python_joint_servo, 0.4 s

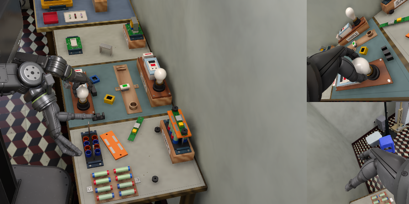R joints 23 128 -19 141 -121 64 16, 425 -431 529, 92 0 -39, -19 -88 -44, 81, tips 13 -10 103, 18 89 104, 3 90 105, -11 90 102, -24 88 86. L joints -27 4 -22 126 -36 -78 55, 315 161 101, 0 0 -100, -83 -56 0, 47, tips 13 -8 105, 20 -67 105, 5 -68 105, -8 -34 53, -18 -33 47. Torso joints 884. Base. Camera 565 -1099 1339, 3 70 -71, 100 2 6
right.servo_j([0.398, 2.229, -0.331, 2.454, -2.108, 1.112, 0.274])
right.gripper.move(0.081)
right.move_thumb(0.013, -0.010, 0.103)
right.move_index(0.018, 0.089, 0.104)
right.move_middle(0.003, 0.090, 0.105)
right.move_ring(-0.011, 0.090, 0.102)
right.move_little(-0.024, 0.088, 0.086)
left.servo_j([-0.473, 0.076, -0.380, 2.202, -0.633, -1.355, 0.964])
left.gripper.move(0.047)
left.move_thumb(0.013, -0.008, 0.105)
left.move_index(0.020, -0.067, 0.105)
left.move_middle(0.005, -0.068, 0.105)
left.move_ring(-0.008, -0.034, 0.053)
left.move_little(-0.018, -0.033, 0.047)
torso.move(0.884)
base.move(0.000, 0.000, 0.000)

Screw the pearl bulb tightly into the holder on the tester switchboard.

right.servo_j([0.398, 2.228, -0.335, 2.452, -2.111, 1.110, 0.273])
left.servo_j([-0.385, 0.654, -0.453, 2.255, 0.084, -0.987, 0.454])
left.gripper.move(0.032)
left.move_thumb(0.015, -0.036, 0.099)
left.move_index(0.019, -0.053, 0.103)
left.move_middle(0.005, -0.053, 0.102)
left.move_ring(-0.008, -0.034, 0.049)
left.move_little(-0.018, -0.034, 0.044)
